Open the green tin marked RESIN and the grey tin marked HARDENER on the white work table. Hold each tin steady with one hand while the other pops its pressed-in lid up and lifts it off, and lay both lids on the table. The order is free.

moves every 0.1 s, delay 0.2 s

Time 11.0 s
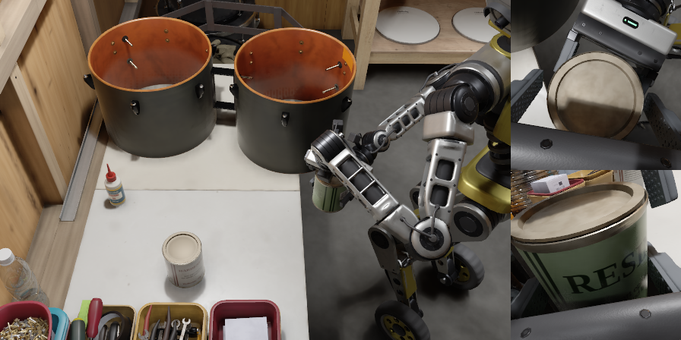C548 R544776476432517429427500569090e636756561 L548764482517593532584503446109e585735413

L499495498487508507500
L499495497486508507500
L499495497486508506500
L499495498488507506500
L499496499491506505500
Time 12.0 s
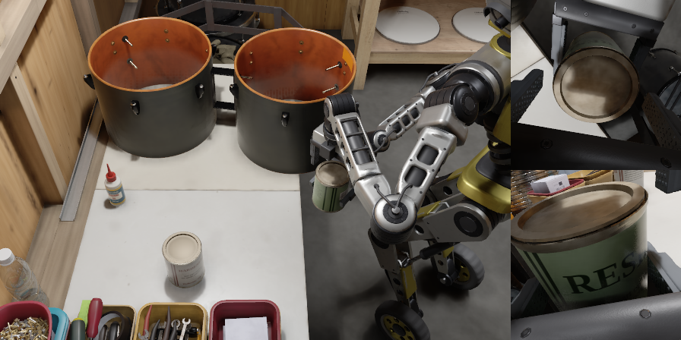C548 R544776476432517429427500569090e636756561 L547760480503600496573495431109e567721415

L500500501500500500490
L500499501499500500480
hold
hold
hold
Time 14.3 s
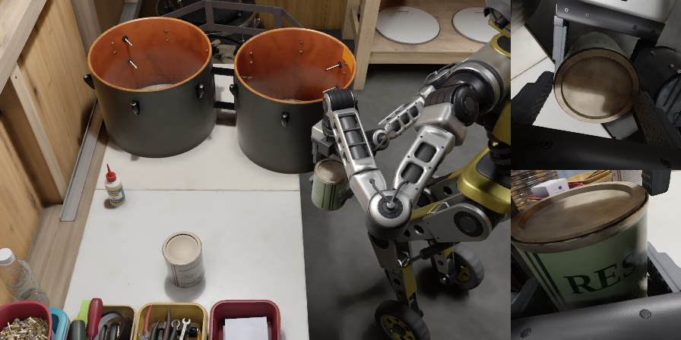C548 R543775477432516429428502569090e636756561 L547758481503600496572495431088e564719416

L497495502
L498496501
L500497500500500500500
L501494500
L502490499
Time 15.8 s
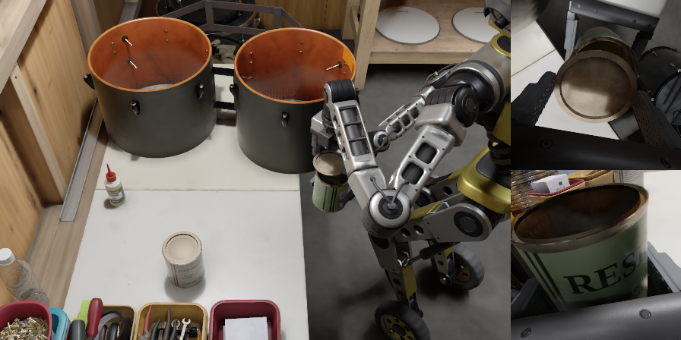C548 R544776476432517429427500569090e636756561 L543751480502600497574497432085e564720417

L457505479500493501500
L455505478500493501500
L454505478500493501500
L455507478501493502500
L459513480501493502500
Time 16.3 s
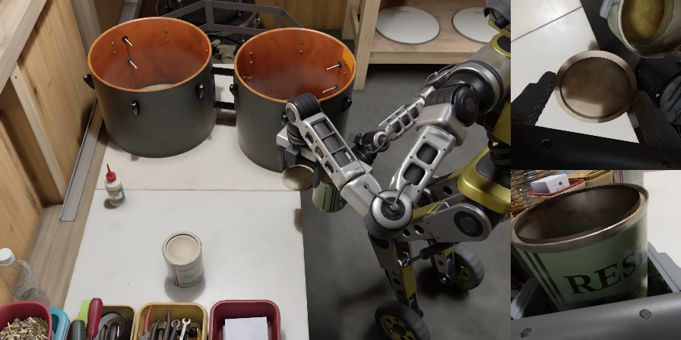C548 R544776476432517429427500569090e636756561 L517754467502600499582497443085e564718416

L462521482500493501500
L466530485500492501500
L470537486500492501500
L472540487500492501500
L472540489501492501500
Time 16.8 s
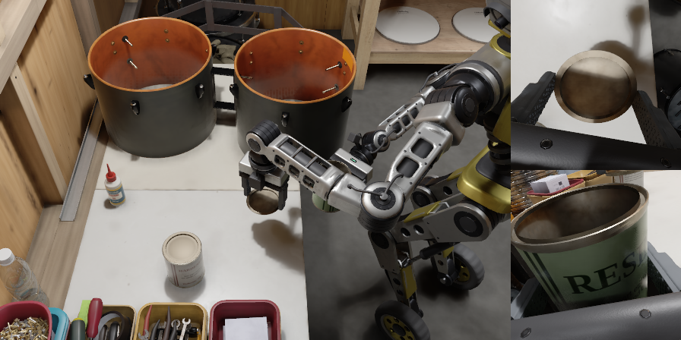C548 R544776476432517429427500569090e636756561 L500767459502600499589498454085e559714419

L475537491501493501500
L480532492501495502500
L486525494500497502500
L493518496500498501500
L497512499
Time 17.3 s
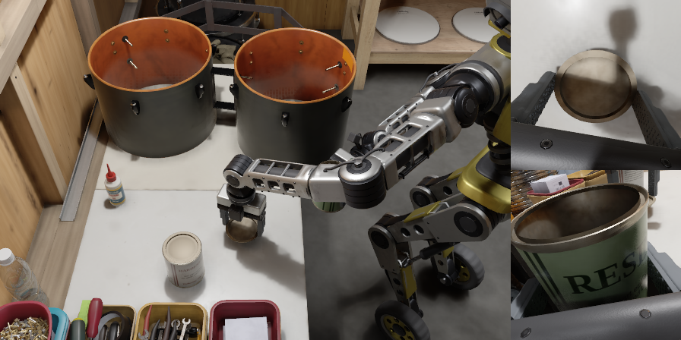C548 R544776476432517429427500569090e636756561 L489786454501600500593499464085e548700428

L500508500
R500499500
hold
L500501500
hold
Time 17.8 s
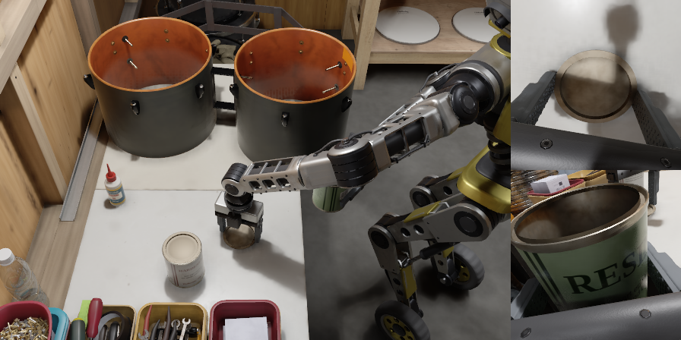C548 R544776476432517429427500569090e636756561 L488789453500600500594500465085e545697431

hold
L500501500500500500525
hold
hold
hold
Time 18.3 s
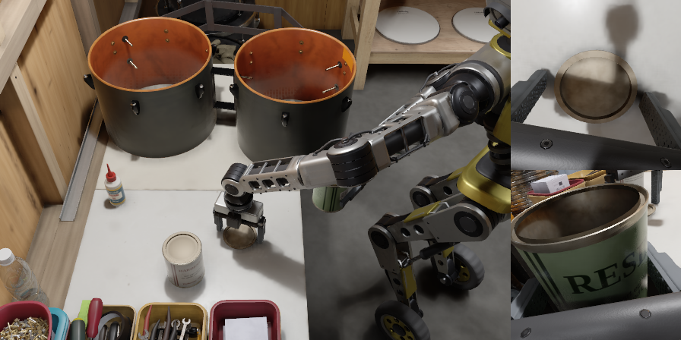C548 R544776476432517429427500569090e636756561 L488790453500600500594500465110e545697432

L500498500e503504496
L501492500e506507491
L503485501501500500500e512514485
L508474506504500499500
L515466509508499497500
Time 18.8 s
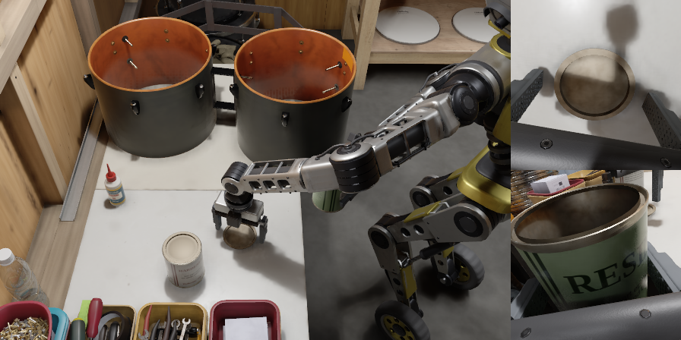C548 R544776476432517428427500569090e636756561 L488786453500600501594500465110e548700428

L523462513512498496500
L529461516515498494500e525528485
L532460517516498494500e521521489
L533461518516498494500e518518492
L536467519517498493500e520520493
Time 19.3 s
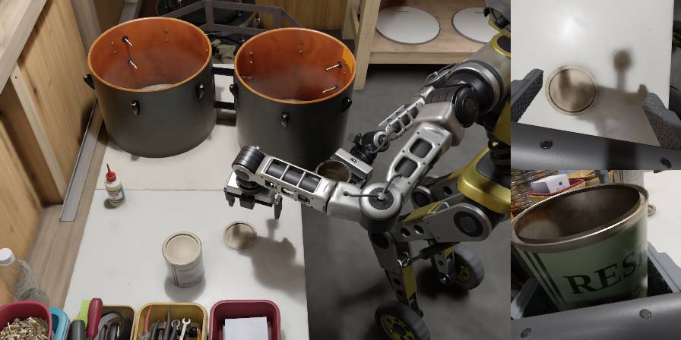C548 R544776476432517428427500569090e636756561 L501766461507597524595501468110e562718417

L539475519517499493500e523523494
L542484518518499494500e528527496
L545491519518499494500e533523494
L547494519518499494500e538518492
L547495518517498494500e540520495
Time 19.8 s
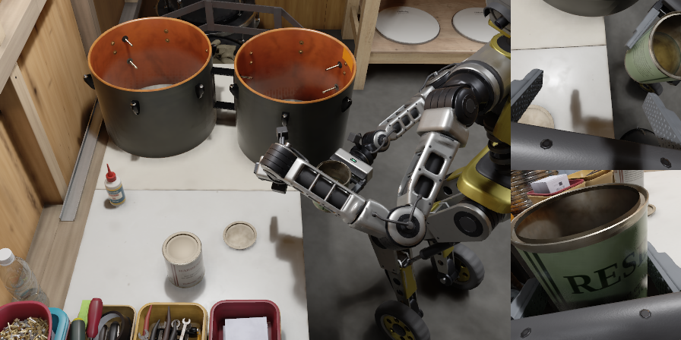C548 R544776476432517429427500569090e636756561 L522754470515583554596501472110e577731414

L546494517517498494500
L543495516517499495500
L533496513513500496500
L522496509509500497500
L511498505505500498500
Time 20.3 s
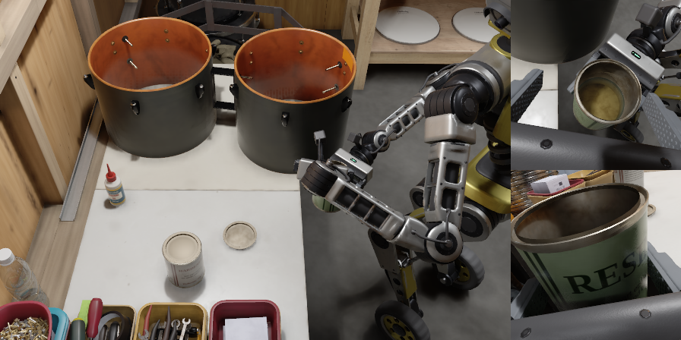C548 R544776476432517429427500569090e636756561 L545751479519563575597501475110e597743415

hold
L501500500
hold
L501501500
L501505501
L501510502
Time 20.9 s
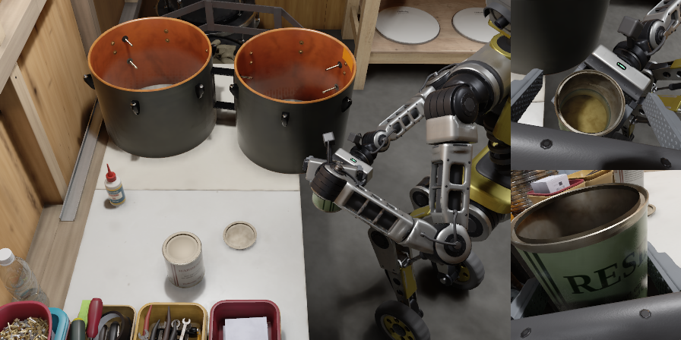C548 R544776476432517429427500569090e636756561 L548751480520559578597500475110e600744415

L500517504
L501523505
L501525505
L501525505500500500493
L501520504
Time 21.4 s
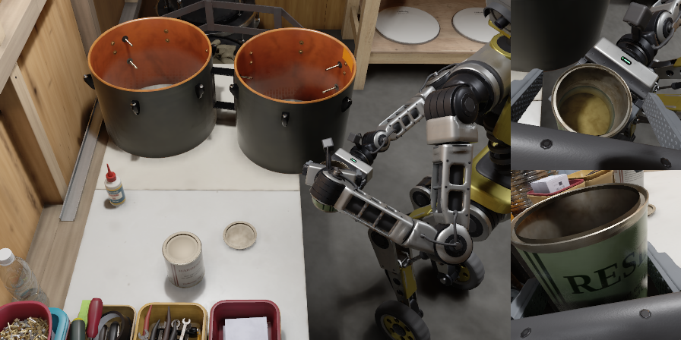C548 R544776476432517429427500569090e636756561 L548761482520559578597500475110e603747417

L501513503
L501506501
hold
hold
L500499500500500500460
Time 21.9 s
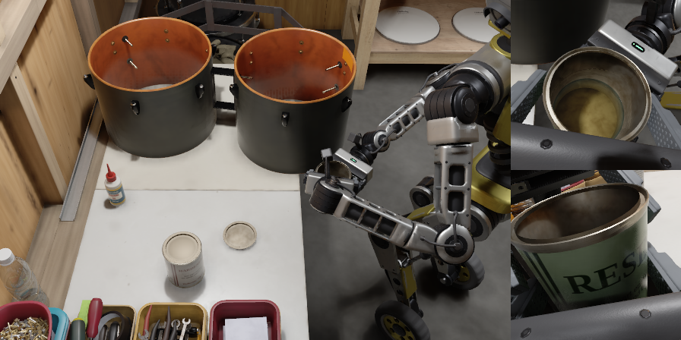C548 R544776476432517429427500569090e636756561 L548767483521559578597500475103e605749419

L500500500500500500460
L500500500500500500460
L500500500500500500490
L500500500500500500490
L500500500500500500490
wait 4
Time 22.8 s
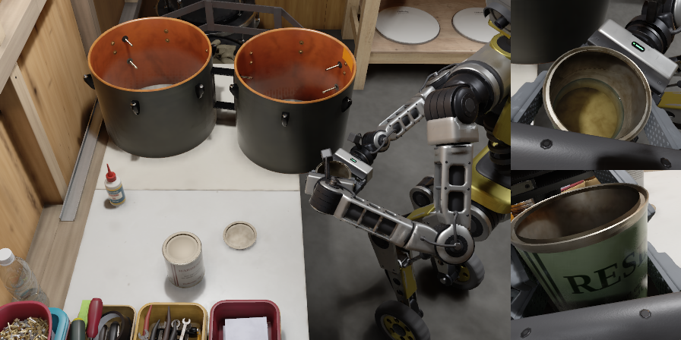C548 R544776476432517429427500569090e636756561 L548767483521559578597500475091e605749419

R500499500500500500520
hold
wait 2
L498498498500499500500
L494498495500498500500
L489499489500497500500
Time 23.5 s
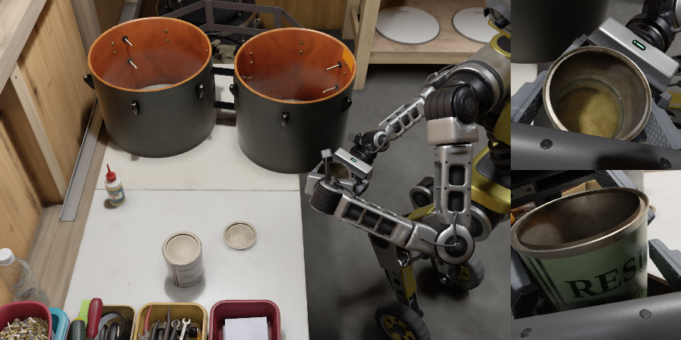C548 R544776476432517429427500569110e636756561 L548768483520559578597500475091e605748419

L484499484500495500500
L478499481500494500500
L472499482500492500500
L467498488500490500500
L463497496500489500500
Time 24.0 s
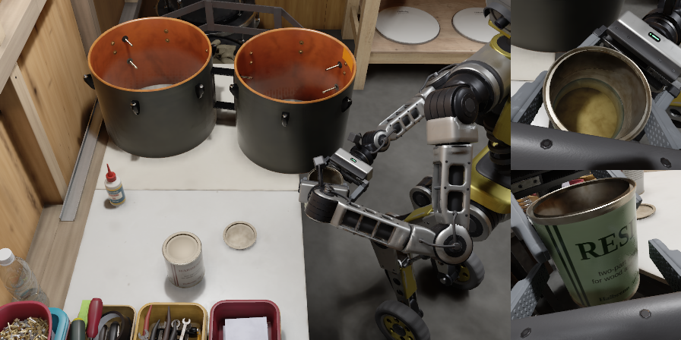C548 R544776476432517429427500569110e637756561 L540767476514559580599500483091e601747418

L459497504500488501500
L456497509500488501500
L458497511500488500500
L464498512500489500500
L473502510500491500500
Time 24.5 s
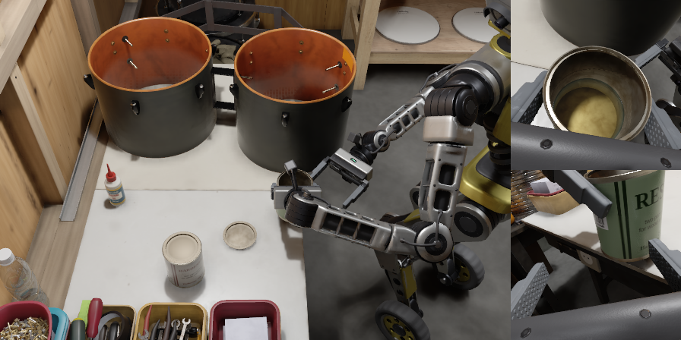C548 R544776476432517429427500569110e637756560 L518766476496559581600500505091e588747420

L482506506500494500500
L491509503
L497509501
L500509500
L501506500
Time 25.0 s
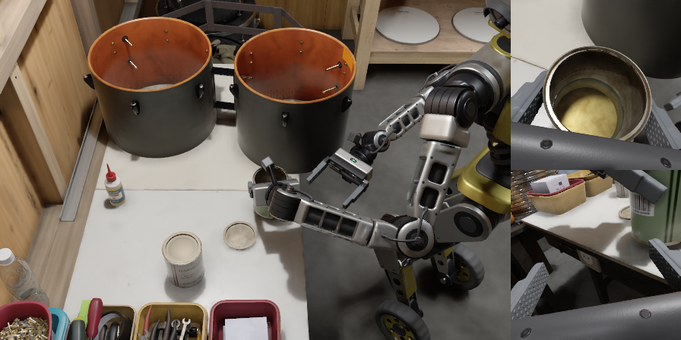C548 R544776476432517429427500569110e637756560 L507770480487559580599500516091e584748423

L500503500
hold
hold
hold
L500501500499500500519
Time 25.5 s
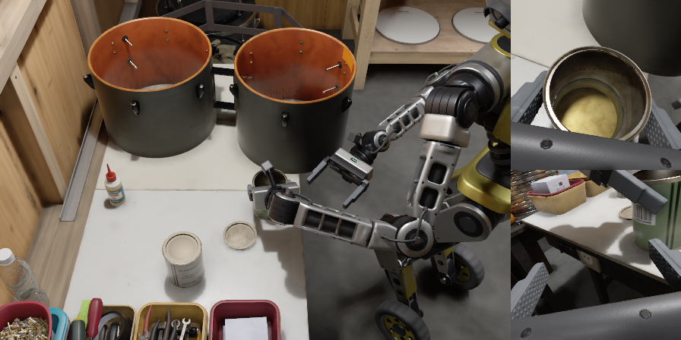C548 R544776476432517429427500569110e637756560 L507772480487559580599500516091e584748423

hold
hold
hold
L501496499
L501489498
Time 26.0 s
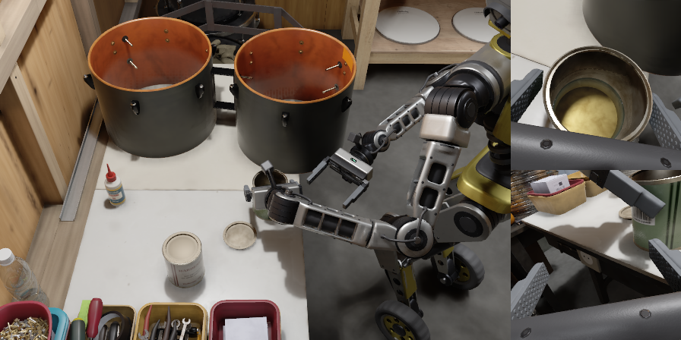C548 R544776476432517429427500569110e637756561 L507772480487559580599500516110e584748423

L501478496
L500467493
L496465489500497500500
L488471483500494500500
L477481475500490500500
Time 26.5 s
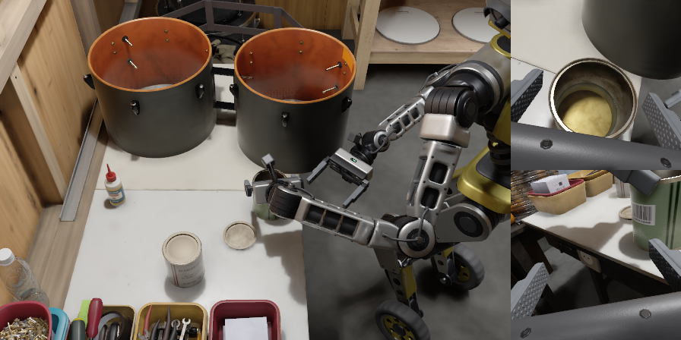C548 R544776476432517429427500569110e637756561 L506759477486559579598500518110e583744420

L466492467500485500500
L460498463500483500500
L459500461500482500500
L459500460499481499500
L458500460499481499500
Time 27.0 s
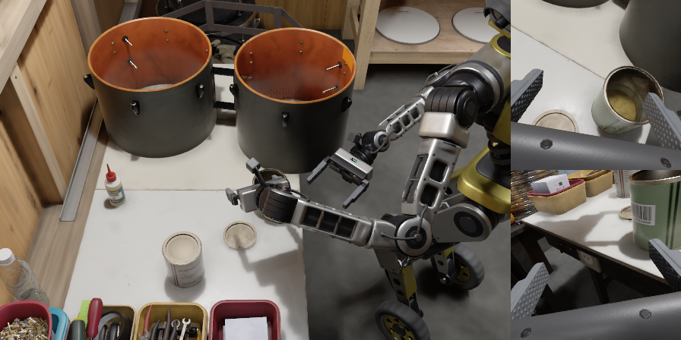C548 R544776476432517429427500569110e637756561 L491754461468559574592500540110e577740419

L458501461499481500500
L459502461499481500500
L460503461498481500500
L461503462498481500500
L467503467499484500500
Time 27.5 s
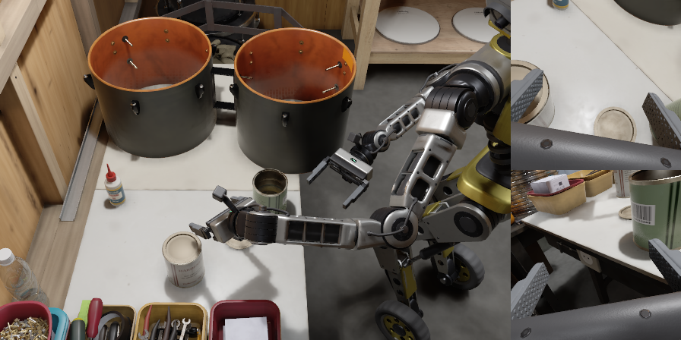C548 R544776476432517429427500569110e637756560 L466754437444561556570499572110e567732420

L475502476499488500500
L485501486499493500500
L494501494
L498501498500499501500
hold
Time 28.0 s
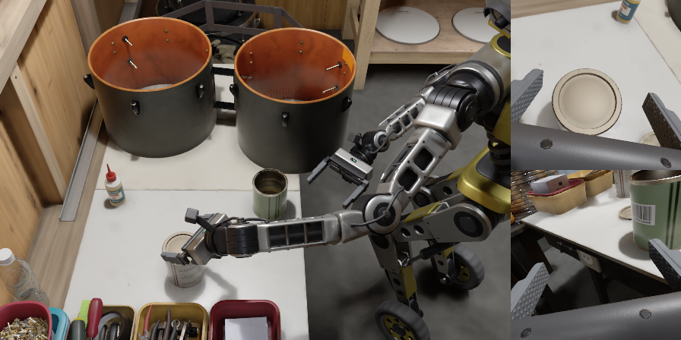C548 R544776476432517429427500569110e637756560 L455755426435562544556499583110e560726422

hold
L500505501
L499511501
L497518502499500499500
L496523503
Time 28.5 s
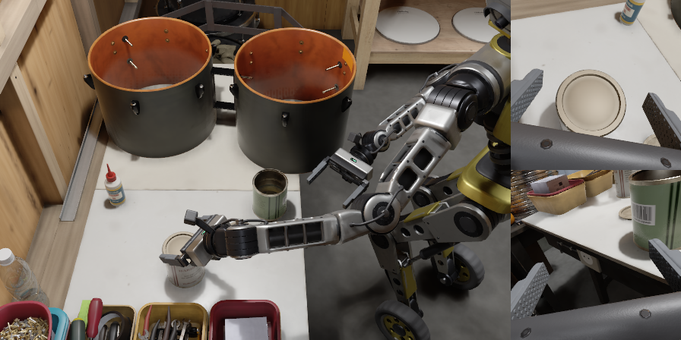C548 R544776476432517429427500569110e637756560 L455757426434561544555500583110e560727423

L496526503
L496526503500500500493
L497520502
L498513502
L499507501
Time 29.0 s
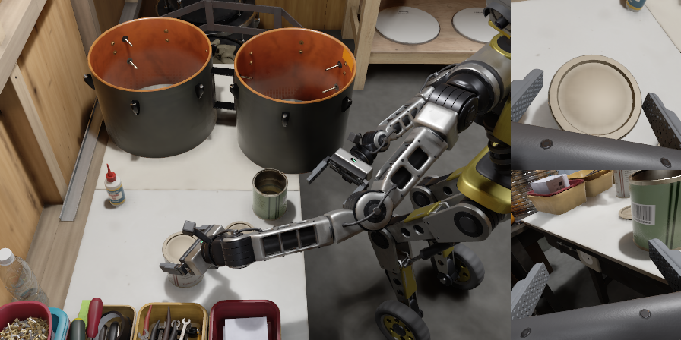C548 R544776476432517429427500569110e637756560 L452769428435562543555500583103e556729428

hold
hold
L500499500500500500460
L500499500500500500460
L500500500500500500460
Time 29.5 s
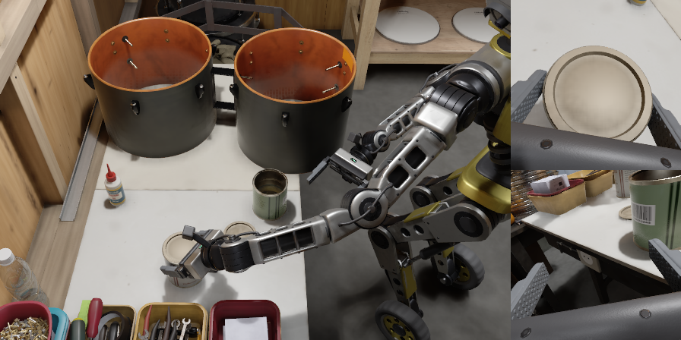C548 R544776476432517429427500569110e637756560 L452772428435562543555500583099e556730429

L500500500500500500490
L500499500500500500490
L500495500500500500490
L502491500
L510485502500503500500
L520485504500507500500
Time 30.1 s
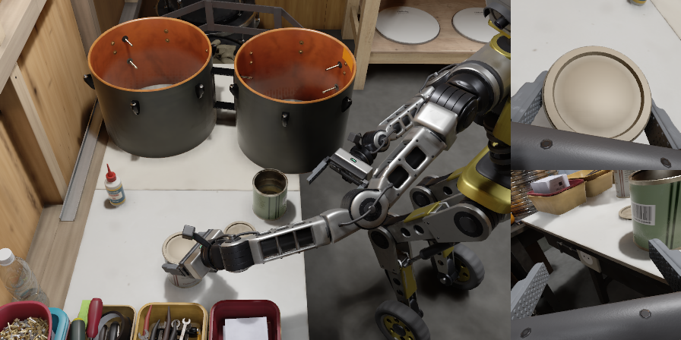C548 R544776476432517429427500569110e637756560 L452771428435562543555500583091e556729428

L533489507501511500500e525511485
L544494510501515500500
L551498510500517500500
L554500511500518501500
L555500511501518500500
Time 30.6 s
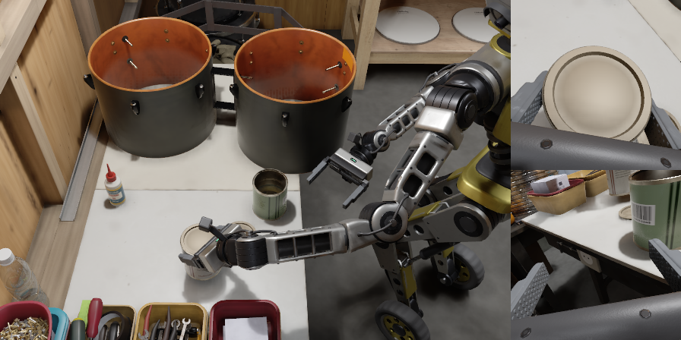C548 R544776476432517429427500569110e636756561 L469766432444563554570500572091e571735419

L555500511501518500500
L553500513501518500500
L552501516500518500500
L549501522500518500500
L546501529501518500500
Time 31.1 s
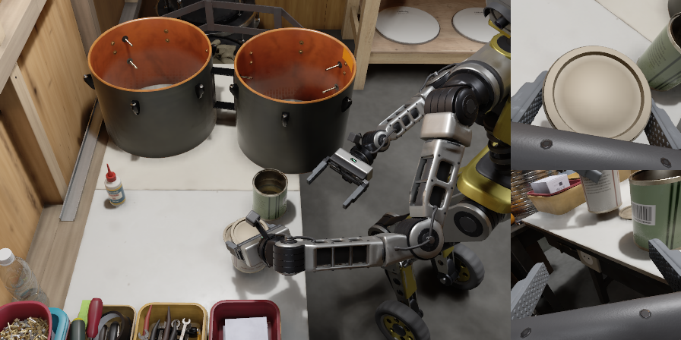C548 R544776476432517428427500569110e636756561 L498766438465563570589500545091e589740415

L543501534501519500500e518509503
L541501538501519500500
L540501539501518500500
L540501538501518499500
L538500537501517500500
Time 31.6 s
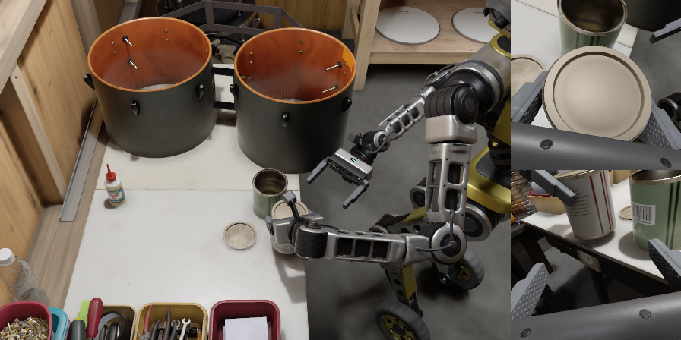C548 R544776476432517429427500569110e636756561 L522767455490563577599500513091e600744416

L535500535501515500500
L530500532501512500500
L525500529501510500500
L521499526501509500500
L518499523500507499500
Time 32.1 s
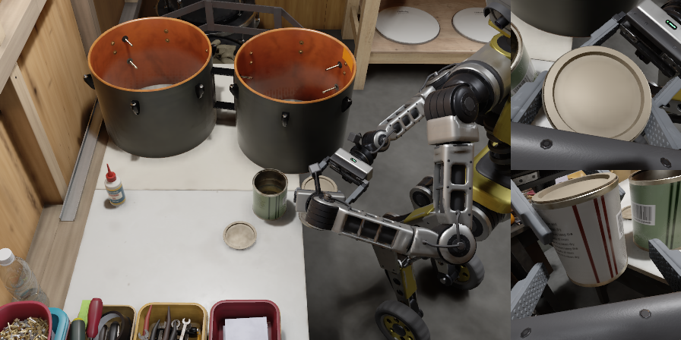C548 R544776476432517429427500569110e636756561 L542768475512563577599500484091e604746417

L514499517500505499500
L509499511501503500500
L504499505
L501499501500501500500
hold
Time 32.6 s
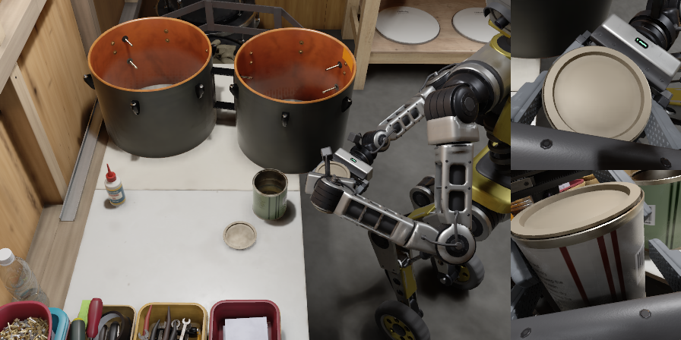C548 R544776476432517429427500569110e636756561 L548768483519562576597500476091e605747417

hold
R500500500500500500460
R500500500500500500460
R500500500500500500460
R500500500500500500490
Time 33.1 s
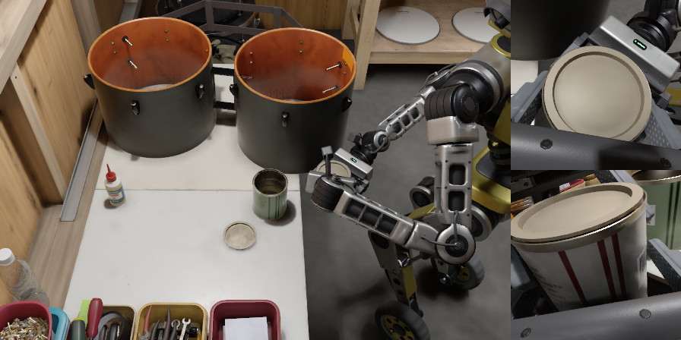C548 R544776476432517429427500569089e636756561 L548767483520562576597500475091e604747417

R500500500500500500490 L500500500500500500519
R500500500500500500490
hold
R500498500
hold
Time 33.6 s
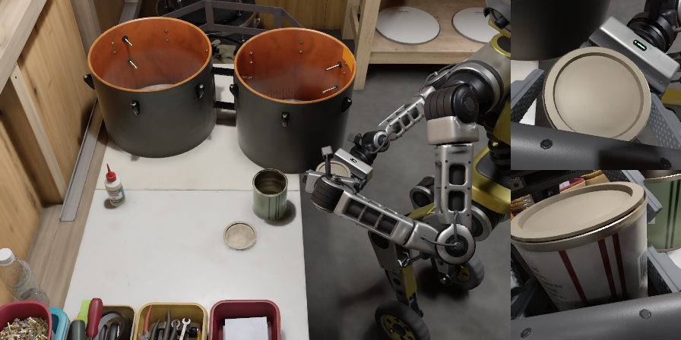C548 R544777476432518429427500569089e636756561 L548767483519562576597500475110e604747417

L501500500496502502500
L501499499492505504500
L500497499489507506500
L500496499486508507500
L500496498485509507500
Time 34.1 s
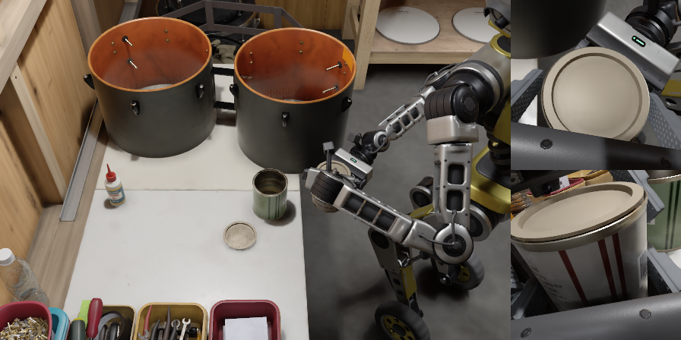C548 R544776476432518429427500569089e636756561 L548767483520573565594503467110e601744415

L500496498485509507500
L500496498485509507500
L500496498486509507500
L499496498486509507500
L499495498485509507500
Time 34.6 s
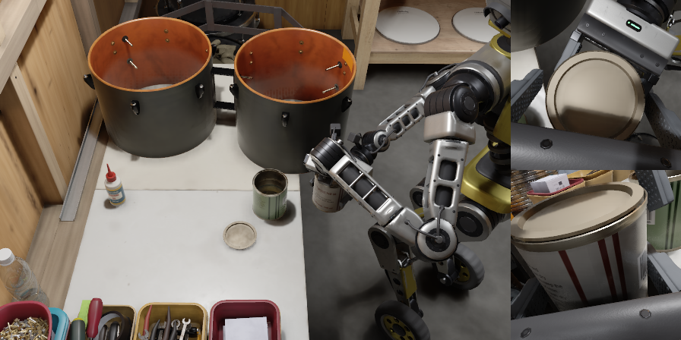C548 R544776476432518429427500569089e636756561 L548764482518591538587503451110e589735412

L499494497485509507500
L499494497486509507500
L499495498486509507500
L499495498486508507500
L499495498488507506500
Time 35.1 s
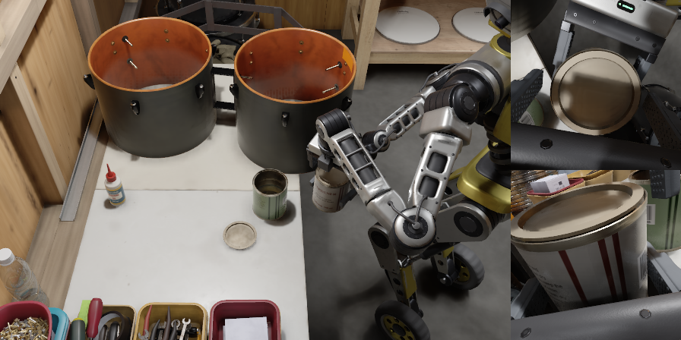C548 R544776476432518429427500569089e636756561 L548762480510599512578499437110e575725412

L499496498490506505500
L499497499
L499499500499501501500
hold
hold
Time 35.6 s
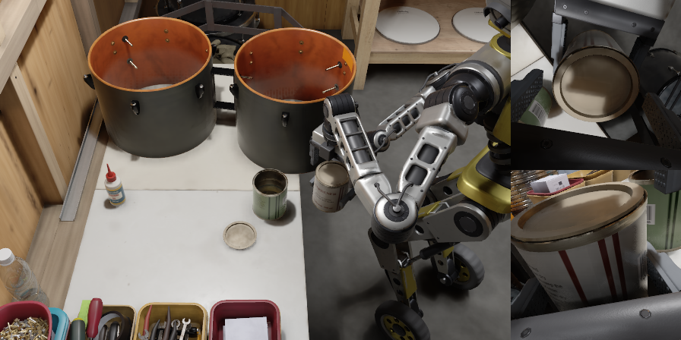C548 R544776476432518429427500569089e636756561 L547760480503600497573496431110e567719414

L501499501500500500490
L502499502500500499479
hold
L500500500500500500500
L500500500
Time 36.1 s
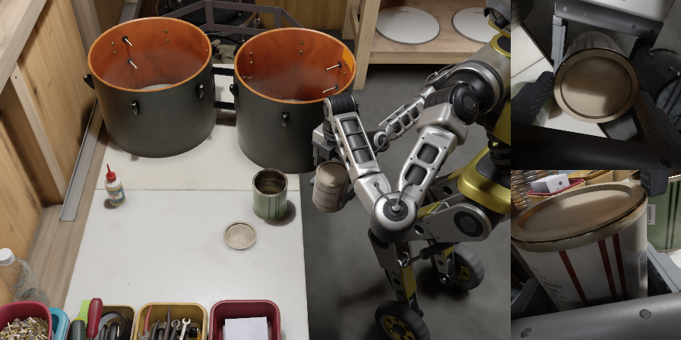C548 R544776476432518429427500569089e636756561 L547760480504600497572495431089e567719414

hold
L500501500
L500502500
L500502500501500501500
L500500500501500502481
L499500501501500501500
L498500502
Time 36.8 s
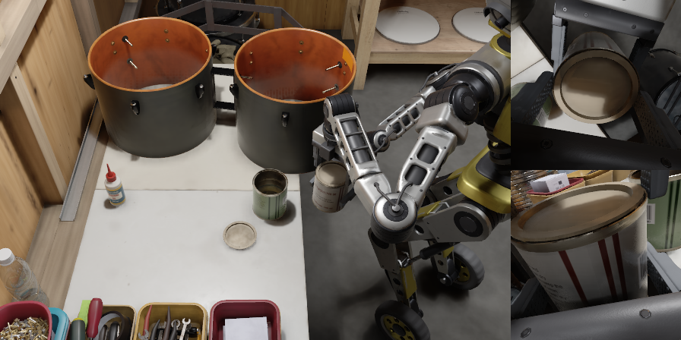C548 R544776476432518429427499569089e636756561 L547760480503600498572496431089e568720414

L498500503
L498499503
L497497503
L497495503
L497494503
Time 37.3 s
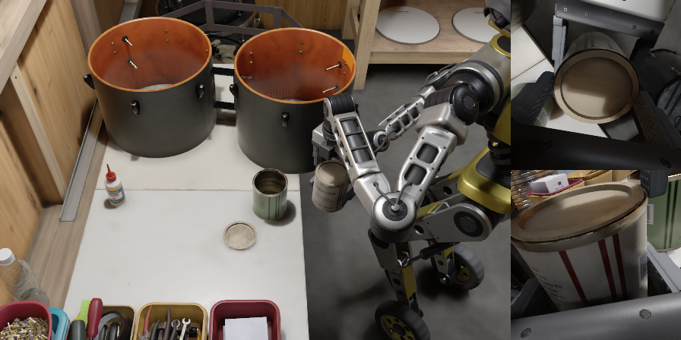C548 R544776477432517429428500569089e636756561 L547760481504600497572496431088e566719415

L497494503
L497495502501499501500
L497495502
L496494503
L496494503
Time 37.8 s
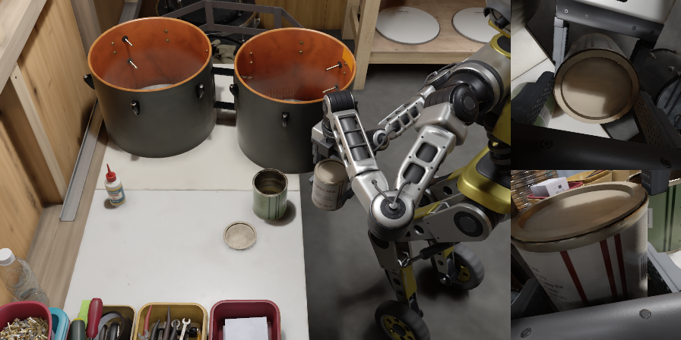C548 R543775476432517429428501569089e636756561 L547759481504600497572495431088e565718415

L497495502
L499497501
L500498500500500500500
L500497500
L500493500
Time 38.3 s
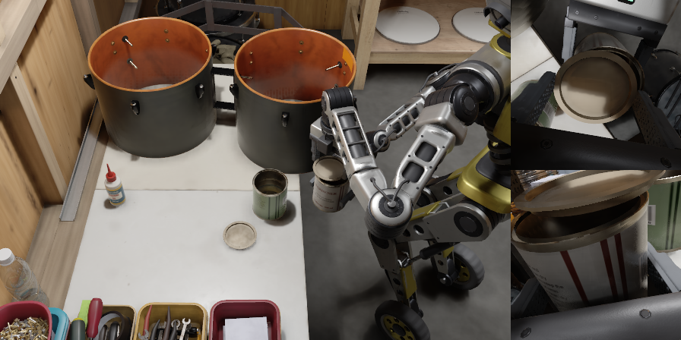C548 R544776476432517428427500569089e636756561 L546756482503600498573496431085e564718416

L501490499
L503488498500500501500
L503487498
L502492498
hold
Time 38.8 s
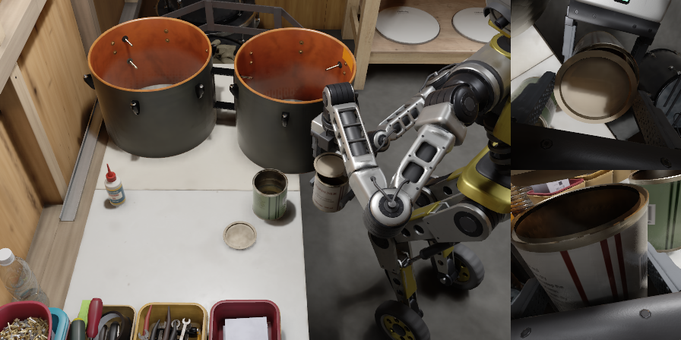C548 R544776476432518429427500569089e636756561 L546752481502600498573497431085e564718416

L500500500
hold
L499500499
L495501492500497500500
L489503484501494500500
L480506474501489500500
